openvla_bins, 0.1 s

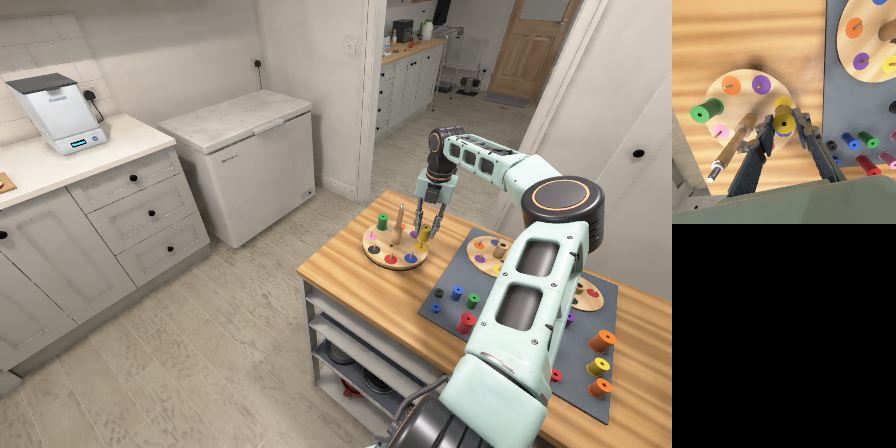R 271 14 894, 1 76 65, 88 30 -36, 32. Base. Camera 1581, 0 -76 -65

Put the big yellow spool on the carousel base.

128 129 130 128 128 128 51 128 128 128
